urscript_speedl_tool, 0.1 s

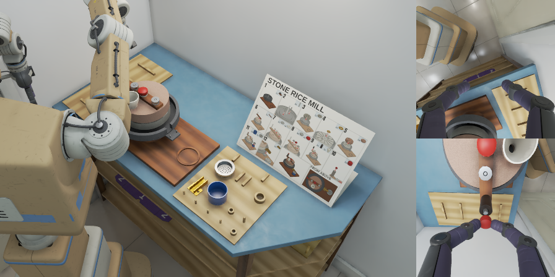R -317 921 1148, -15 98 14, -69 0 -72, 13, tips 0 -15 145, 0 15 146. L -589 975 989, 0 100 0, -45 0 89, 50, tips 0 34 146, 0 -33 147. Base. Camera 1229, 0 77 64, 100 0 0

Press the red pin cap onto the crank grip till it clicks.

speedl(in_tool([0.009, 0.001, 0.044, -0.03, 0.01, -0.10]), a=5) # right
rq_move(255) # right
set_thumb([0.000, 0.000, 0.000]) # right
set_index([0.000, 0.000, 0.000]) # right
speedl(in_tool([0.000, 0.000, 0.000, 0.00, 0.00, 0.00]), a=5) # left
rq_move(153) # left
set_thumb([0.000, 0.000, 0.000]) # left
set_index([0.000, 0.000, 0.000]) # left
set_base([0.000, 0.000, 0.00])
